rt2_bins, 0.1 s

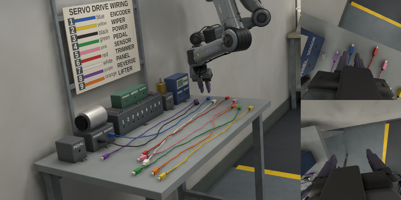R 222 -239 907, 9 -2 -100, -29 -96 -1, 94. L 134 22 881, -6 -41 -91, -99 14 1, 26. Base. Camera -197 2014 1411, 29 -92 -27, -96 -27 -11

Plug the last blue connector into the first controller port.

0 128 128 128 128 128 128 0 127 124 126 126 128 127 185 128 128 128
